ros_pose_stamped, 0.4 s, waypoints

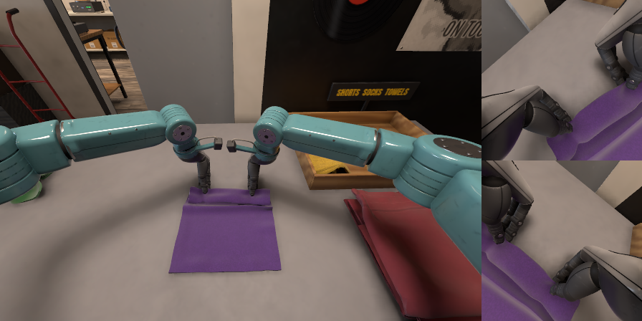R 538 -34 840, -46 10 -88, 89 0 -46, 1, tips 16 35 125, 21 51 126, 6 52 126. L 544 106 841, -46 -9 -88, -88 0 47, 0, tips 16 -38 126, 22 -51 126, 2 -48 124. Base. Head 0 43. Camera 187 0 1283, 73 0 -68, 0 -100 0
right_pose: {position: {x: 0.5379, y: -0.0343, z: 0.8398}, orientation: {x: -0.695, y: -0.677, z: 0.135, w: 0.201}}
right_gripper: {position: 0.0013}
right_thumb: {thumb_x: 0.0158, thumb_y: 0.0349, thumb_z: 0.1253}
right_index: {index_x: 0.0212, index_y: 0.0506, index_z: 0.1257}
right_middle: {middle_x: 0.0055, middle_y: 0.0519, middle_z: 0.1261}
left_pose: {position: {x: 0.5438, y: 0.1059, z: 0.8414}, orientation: {x: 0.695, y: -0.676, z: -0.138, w: 0.202}}
left_gripper: {position: 0.0000}
left_thumb: {thumb_x: 0.0155, thumb_y: -0.0380, thumb_z: 0.1258}
left_index: {index_x: 0.0217, index_y: -0.0508, index_z: 0.1258}
left_middle: {middle_x: 0.0021, middle_y: -0.0482, middle_z: 0.1240}
base: {forward: 0.0000, left: 0.0000, turn_left: 0.000}
head: {pan: 0.000, tilt: 0.749}

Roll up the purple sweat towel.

right_pose: {position: {x: 0.5424, y: -0.0343, z: 0.8582}, orientation: {x: -0.704, y: -0.692, z: 0.076, w: 0.143}}
right_gripper: {position: 0.0000}
right_thumb: {thumb_x: 0.0195, thumb_y: 0.0712, thumb_z: 0.1084}
right_index: {index_x: 0.0185, index_y: 0.0275, index_z: 0.1140}
right_middle: {middle_x: 0.0050, middle_y: 0.0395, middle_z: 0.1196}
left_pose: {position: {x: 0.5467, y: 0.1067, z: 0.8583}, orientation: {x: 0.704, y: -0.691, z: -0.074, w: 0.145}}
left_thumb: {thumb_x: 0.0191, thumb_y: -0.0758, thumb_z: 0.1070}
left_index: {index_x: 0.0182, index_y: -0.0272, index_z: 0.1139}
left_middle: {middle_x: 0.0046, middle_y: -0.0401, middle_z: 0.1191}
